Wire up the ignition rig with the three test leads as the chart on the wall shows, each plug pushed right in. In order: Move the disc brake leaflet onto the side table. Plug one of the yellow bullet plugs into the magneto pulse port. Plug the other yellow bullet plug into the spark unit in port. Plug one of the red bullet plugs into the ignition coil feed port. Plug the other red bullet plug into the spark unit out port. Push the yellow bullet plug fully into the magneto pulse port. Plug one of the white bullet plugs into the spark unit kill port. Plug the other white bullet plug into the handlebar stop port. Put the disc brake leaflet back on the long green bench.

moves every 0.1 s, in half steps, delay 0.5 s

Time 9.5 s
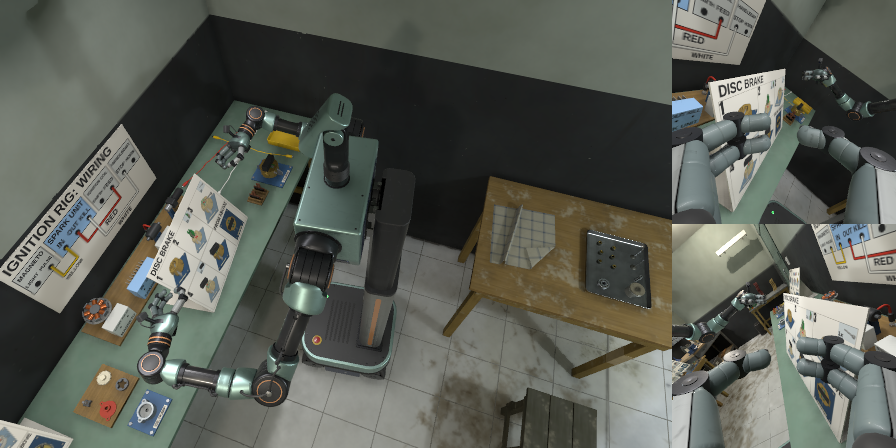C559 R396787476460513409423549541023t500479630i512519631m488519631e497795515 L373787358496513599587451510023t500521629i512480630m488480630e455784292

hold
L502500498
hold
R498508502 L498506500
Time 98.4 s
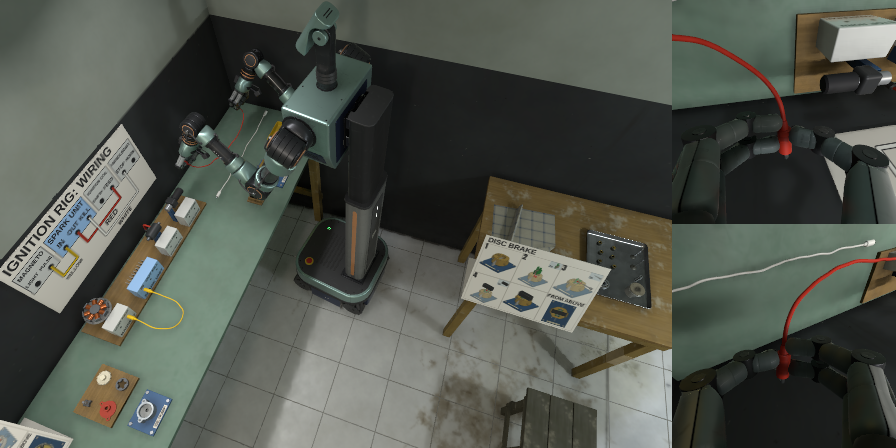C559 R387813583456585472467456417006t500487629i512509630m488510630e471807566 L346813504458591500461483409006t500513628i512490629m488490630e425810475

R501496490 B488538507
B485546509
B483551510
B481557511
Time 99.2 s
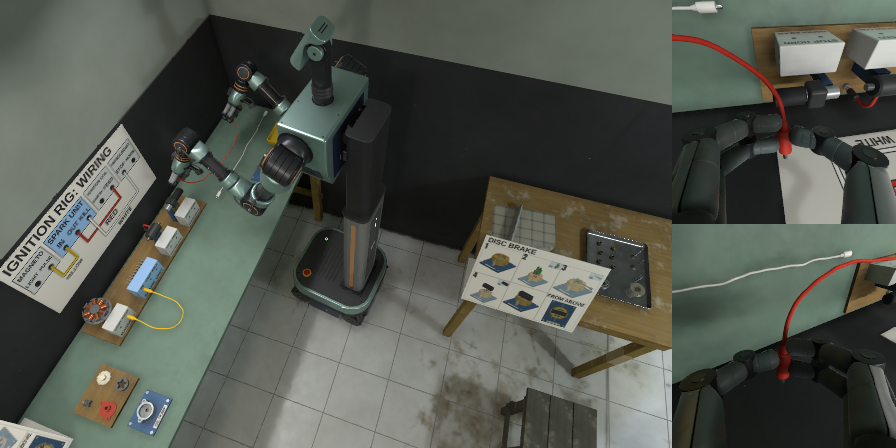C559 R380813554456585471470456415006t500487629i512509630m488510630e465807542 L341813473458591499464483408006t500513628i512490629m488490630e422810450

B477569513
B478567513
B478566513
B480561511
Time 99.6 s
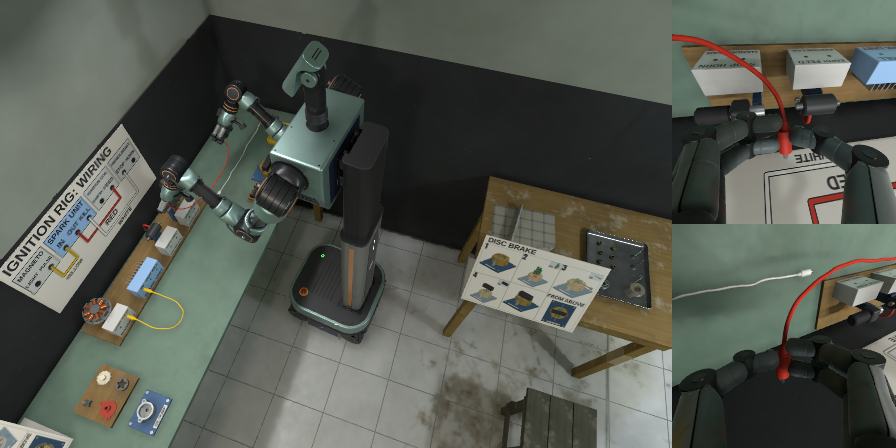C559 R374813525457585470472456415006t500487629i512509630m488510630e459807513 L338813443458591498467483407006t500513628i512490629m488490630e420810420

B481557511
B483552510
B485546509
B488538507
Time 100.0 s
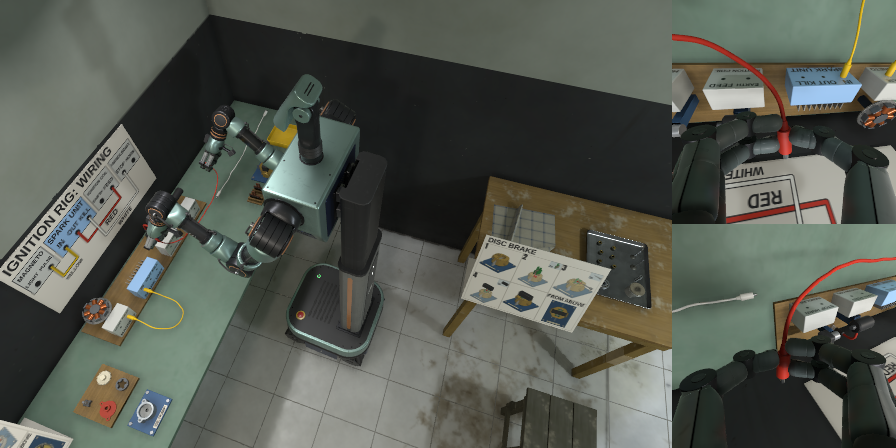C559 R368813486459585468476456413006t500487629i512509630m488510630e454807482 L336813403458591496471483406006t500513628i512490629m488490630e418810387

B490529505
B493521504
B496512502
hold
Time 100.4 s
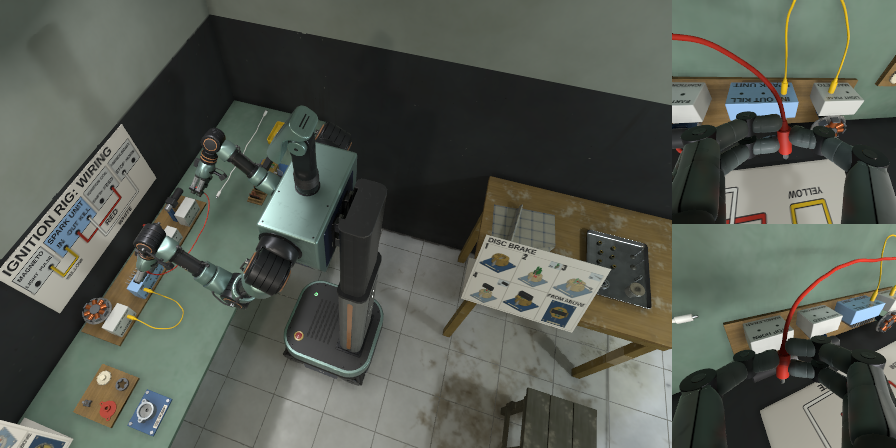C559 R365813463459585468478456413006t500487629i512509630m488510630e451807458 L335813379458591495473483405006t500513628i512490629m488490630e418810362

hold
hold
hold
hold
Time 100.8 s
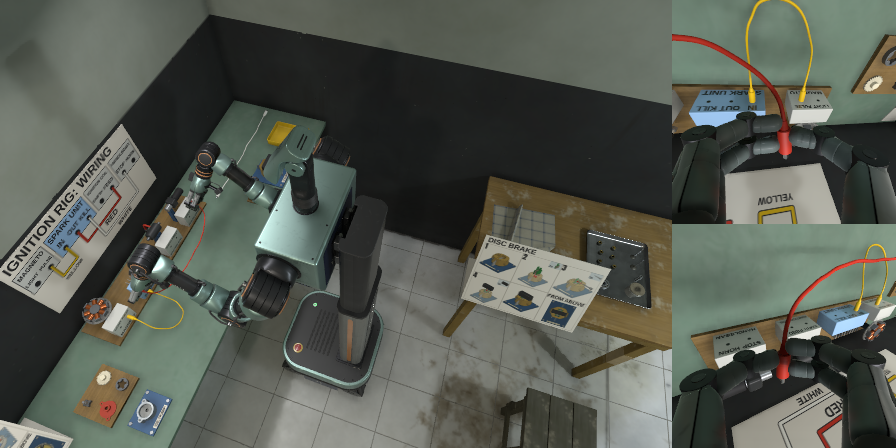C559 R364813452460585467479456412006t500487629i512509630m488510630e450807448 L335813367459591495475483405006t500513628i512490629m488490630e418810351

hold
hold
hold
R496508496496498498500 L503506510496500496500
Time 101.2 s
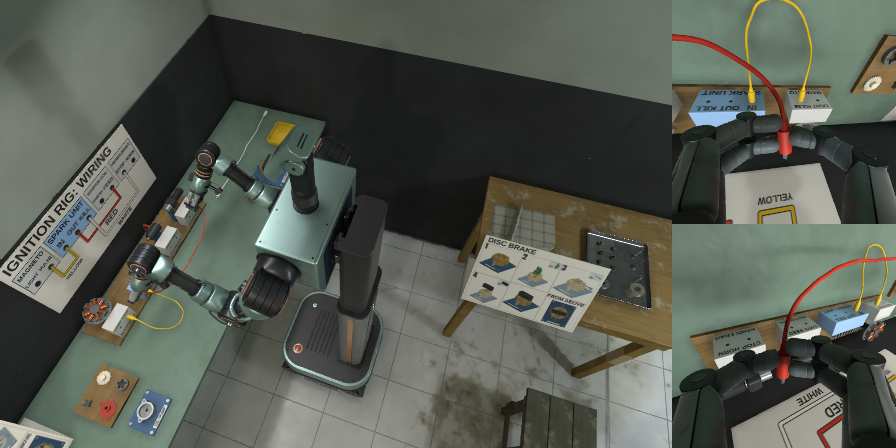C559 R364813453460585467479456413006t500487629i512509630m488510630e450807447 L335813368459591494475483405006t500513628i512490629m488490630e418810351

R491520487494496495500 L504518522493502491500
R480540478491492491500 L504538545487504485500
R471556467487490487500 L504556561482506476500
R464572460488488483500 L503570575483508468500
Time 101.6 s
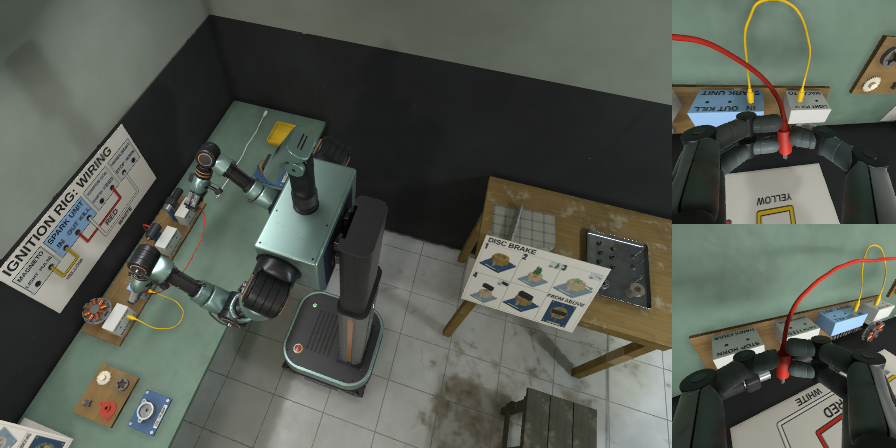C559 R364813452460585467479456413006t500487629i512509630m488510630e450807447 L335813368459591494475482405006t500513628i512490629m488490630e418810351

R458582454490486481500 L502578579485508464500
R459582452494486481500 L499582566485506470500
R464574454495490485500 L497578546484504480500
R474564461499494492500 L496568524485504488500
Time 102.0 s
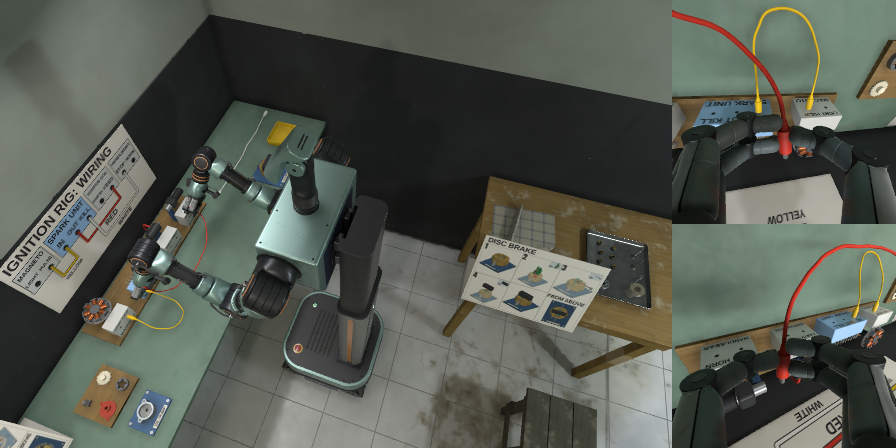C559 R360821447467585459480452414006t500487629i512509630m488510630e447805448 L335821376469594488470478407006t500513628i512490629m488490630e418807361

R483550472500498498500 L495554506486502497500
R490534481500500500500 L494538497492502501500
R495520487 L496522496
R499508494 L498510496
